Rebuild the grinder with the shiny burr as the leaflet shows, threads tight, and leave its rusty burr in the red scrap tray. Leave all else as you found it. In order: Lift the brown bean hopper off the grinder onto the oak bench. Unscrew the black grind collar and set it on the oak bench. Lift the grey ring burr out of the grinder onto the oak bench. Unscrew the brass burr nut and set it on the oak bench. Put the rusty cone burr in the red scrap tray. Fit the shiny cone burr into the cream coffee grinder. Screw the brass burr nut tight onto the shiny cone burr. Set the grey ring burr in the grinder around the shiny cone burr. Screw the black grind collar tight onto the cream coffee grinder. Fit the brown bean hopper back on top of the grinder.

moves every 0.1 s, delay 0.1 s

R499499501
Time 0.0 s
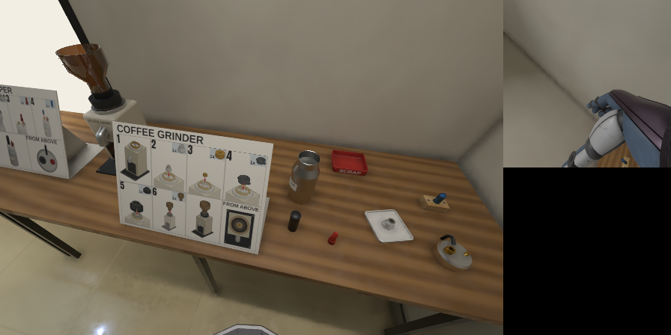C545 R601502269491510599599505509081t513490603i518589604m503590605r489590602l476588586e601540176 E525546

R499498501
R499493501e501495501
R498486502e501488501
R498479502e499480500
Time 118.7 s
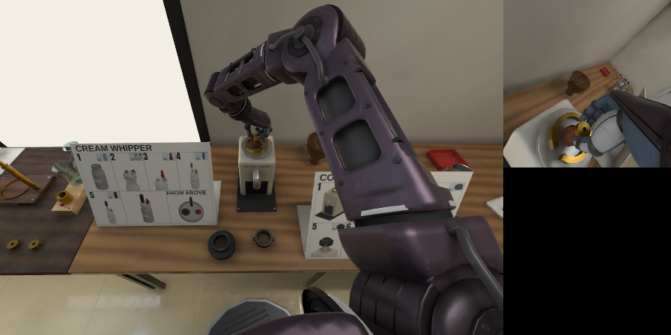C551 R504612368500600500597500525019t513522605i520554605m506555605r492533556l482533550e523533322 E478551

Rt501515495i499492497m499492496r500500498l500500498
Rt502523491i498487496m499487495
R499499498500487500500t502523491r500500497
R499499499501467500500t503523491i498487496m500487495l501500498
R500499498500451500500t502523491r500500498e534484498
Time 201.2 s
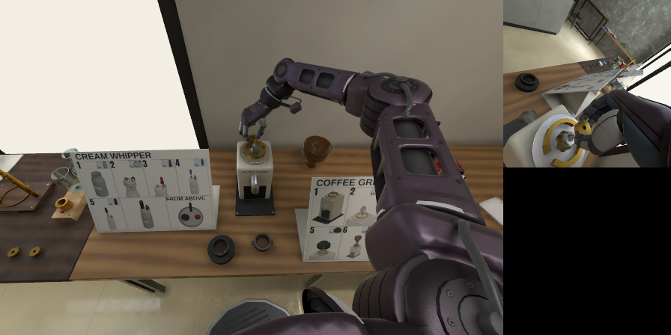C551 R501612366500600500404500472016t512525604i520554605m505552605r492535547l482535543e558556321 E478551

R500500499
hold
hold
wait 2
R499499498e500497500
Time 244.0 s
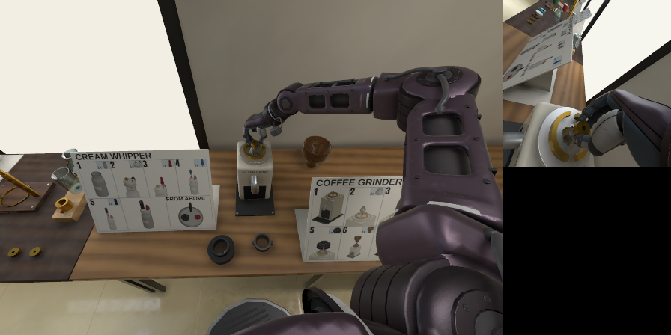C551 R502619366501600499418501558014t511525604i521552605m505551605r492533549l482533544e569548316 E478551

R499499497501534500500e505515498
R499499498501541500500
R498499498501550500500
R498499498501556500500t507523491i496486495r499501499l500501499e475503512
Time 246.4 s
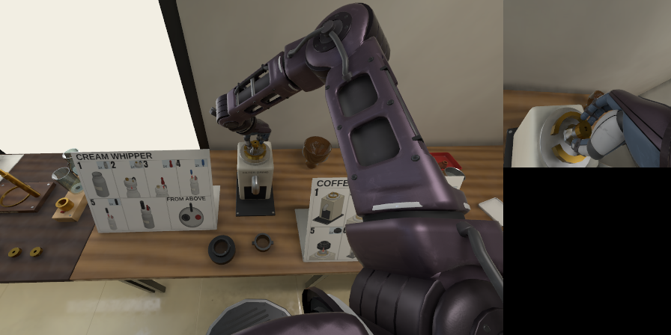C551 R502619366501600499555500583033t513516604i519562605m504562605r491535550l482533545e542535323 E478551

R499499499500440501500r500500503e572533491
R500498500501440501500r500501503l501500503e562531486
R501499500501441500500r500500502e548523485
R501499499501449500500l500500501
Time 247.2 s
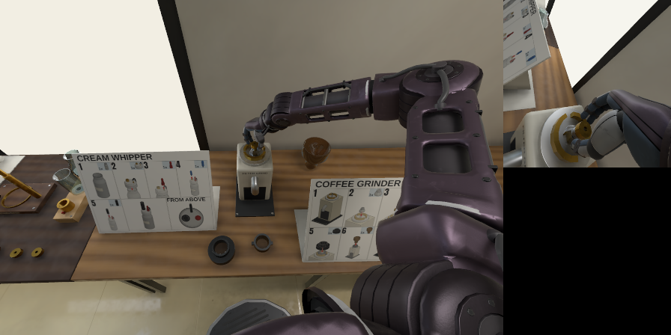C551 R502620366501600500427501568032t513517604i520561606m505562605r492534555l482533550e569547317 E478551

R500500500501467500500
R500500499500467500500
R499499499500460499500
R499499499500450500500
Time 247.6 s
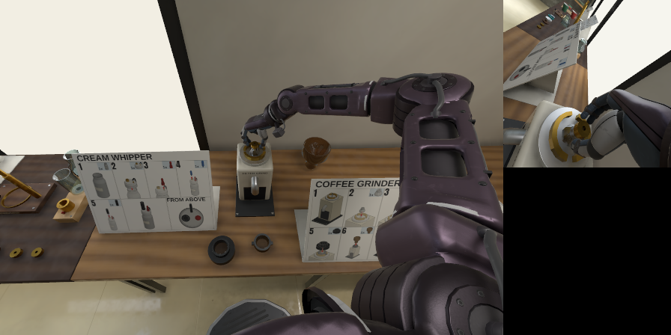C551 R502620366501600500406501535032t513517604i520561606m505562605r492534555l482533550e568553317 E478551

R498500498500442501500e460519515
R498500498500440501500
R498498498501455500500
R499498498500478500500
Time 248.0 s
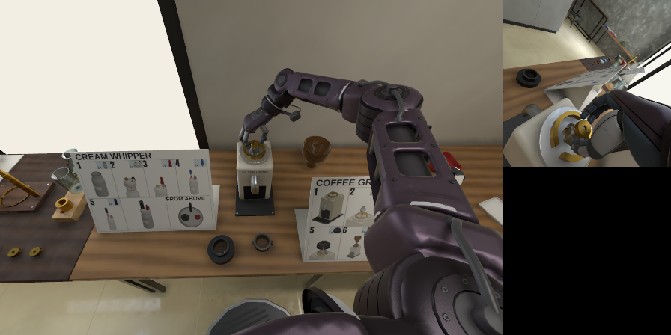C551 R502618366500600500407500463032t513517604i520561606m505562605r492534555l482533550e554559322 E478551

hold
R501499498
hold
hold
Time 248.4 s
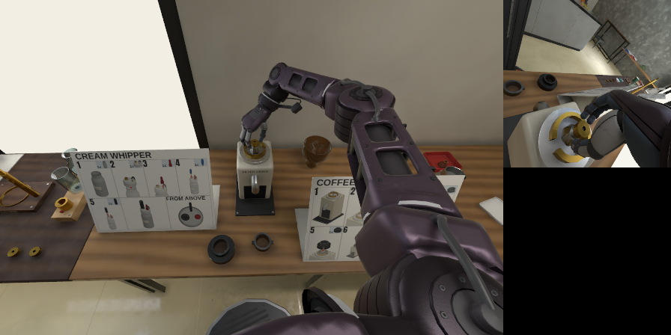C551 R502617366499600500416499446032t513517604i520561606m505562605r492534555l482533550e548560324 E478551

Rt500504500i500494500m500495500
hold
Rt499504500i500494500m500495500
Rt499504500i500494500m500495500
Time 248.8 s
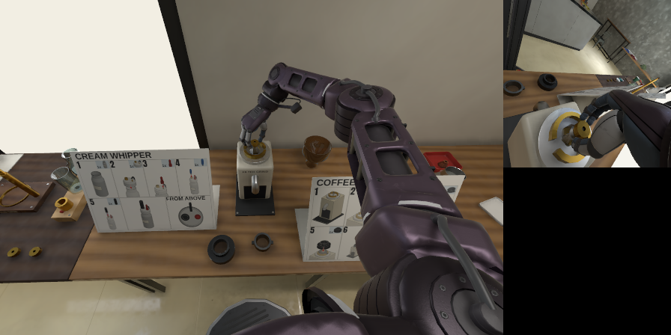C551 R502618366500600500416500446024t513520604i520556606m505557605r492534555l482533550e548560324 E478551

Ri500494500m500495500
Rt500504500i500494500m500495500
Rt500501500i499497499m500499500
Rt501511497i498493497m500496498r500500499l500500499
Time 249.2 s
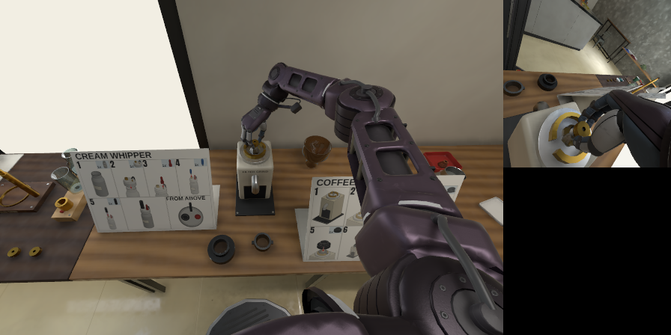C551 R502617366500600500416500446018t512522604i520552606m505553605r492534555l482533549e548560324 E478551

Rt502521493i498489496m499491496r500500497l500500498
Rt503525491i498487495m499489495l501500498
R499499499500506500500l501501498
R499499499501525499500i497486495m500488495r500500498l501501498
R500499499501543499500t501517495i497489497m501492497r500500498e546489488
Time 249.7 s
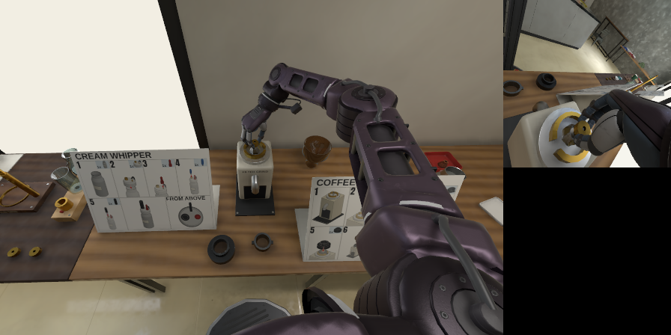C551 R502618366501600500410501457014t513524604i521552606m504551604r492534552l482534547e553559323 E478551

R500499499501553500500t501517494i497488496m501494497r500500498l500500498
R500499499500553501500t502520493i497487495m500492496r500500498l500500498e538480486
R499499499500548501500t503522491i497485494m499490495r500500498
R499499499500541501500t504524491i496485494m499489495r500501498l500500498
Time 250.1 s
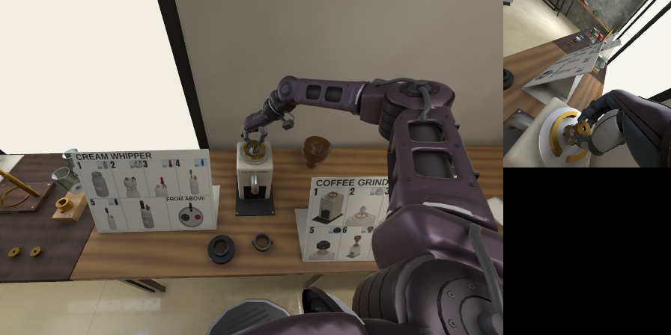C551 R502619366501600500402501518014t511525604i521551606m505552605r492534550l482534545e565556319 E478551

R499499499500537501500r500501498l500501499
R499499499500535501500l500501499e499478498
R499499498500533500500t505524491r500501499e502492498
R499499498500533500500e504509499
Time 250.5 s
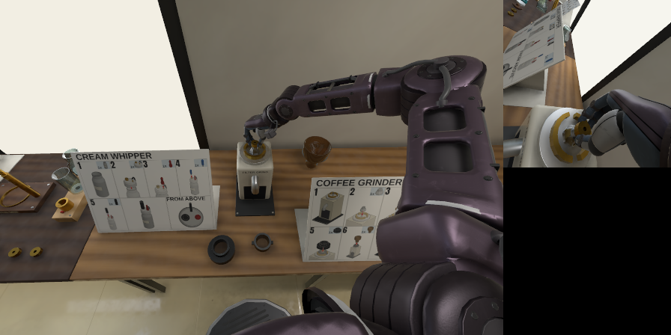C551 R502618366501600500426501567014t510525604i521551606m504552605r492535548l482535543e569545317 E478551

R499499499500540500500
R499499499500549500500
R499499500501554500500
R500499500501556500500t509523491m501488495e469503513
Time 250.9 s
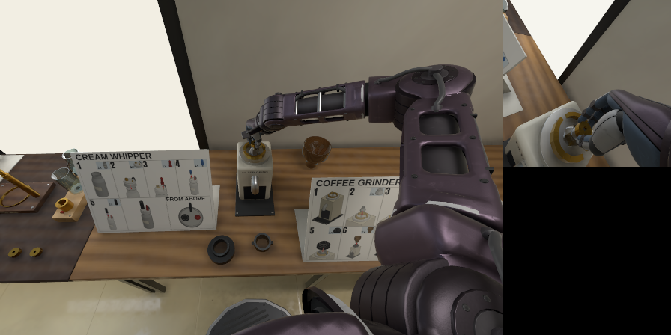C551 R501618366500600499478501597014t507525604i521550605m504553605r492536547l482535543e565550319 E478551

R500499500501551500500e464496513
R500499499500545500500e461487511
R501500499500541500500t513524491m499487494e459482509
R501500498500539499500e457480506
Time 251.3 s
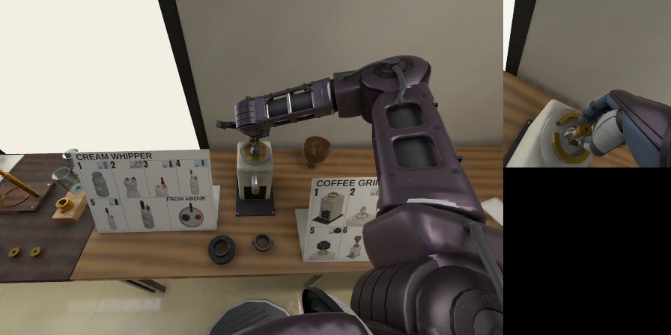C551 R501618366500600500534500594013t506525603i521549605m506554605r492536547l482535543e555548322 E478551

R501499498500539499500t515524491m499486494e457482504
R499499498500538500500e457486501
R497499499500527500500t516524491i496484494m500491496
Re484497500
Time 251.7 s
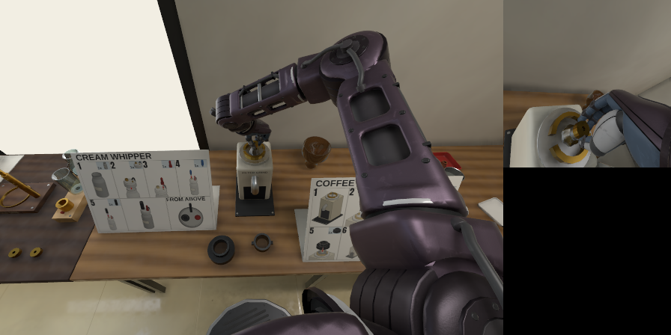C551 R503618366501600500578499563010t506527603i520552606m505548604r492536547l482535543e535540324 E478551

Rt517522491i497483493m500494497
R495499501500500501500
Rt518522490
hold
R495499502t511514496i498489496m500496498
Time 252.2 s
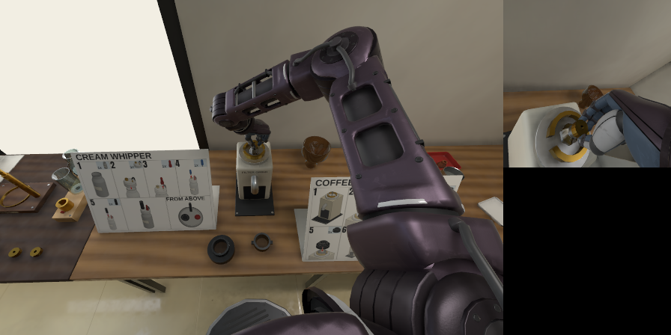C551 R502618366501600500579499561010t507528603i519552606m505548604r492536547l482535543e534540324 E478551

Rt502502500i500498500m500499500
Rt500498500i500501500m500502500e496496499
Rt500497500i500504500m500504500
Rt503493500i499508499m500508500r500500501l500500501
Rt506480500i500521498m500521500r500499504l500499503
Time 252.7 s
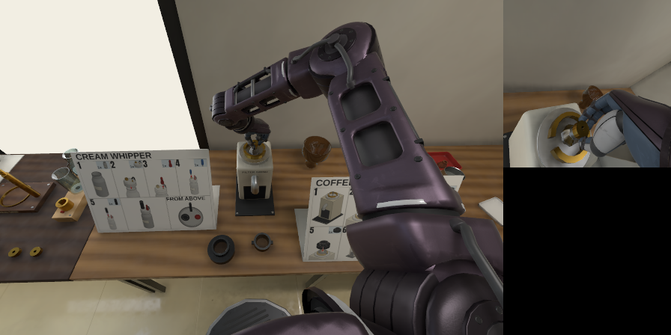C551 R502618366501600501579499561018t505524603i519555606m505553605r492536547l482535543e533538324 E478551

Rt506470500i500528499m500535498r500499503
Rt504478500i501521499m500527499r500499506l500499504
Rt502489500i500509500m500512500r500499504l500499503
Rm500500501r500499504l501499503
